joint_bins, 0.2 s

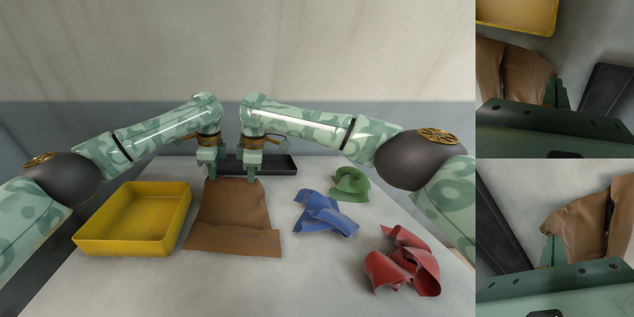R joints 115 9 -93 65 133 -112 7, 620 -42 928, 5 0 -100, -100 8 -5, 2. L joints 107 13 -77 65 127 -126 1, 635 80 929, 5 1 -100, 100 -8 5, 2. Torso joints 188. Base. Head 0 32. Camera 226 0 1242, 85 0 -52, 0 -100 0

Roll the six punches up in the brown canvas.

137 133 128 147 132 128 142 0 136 139 126 150 139 126 142 0 128 128 128 128 128 128
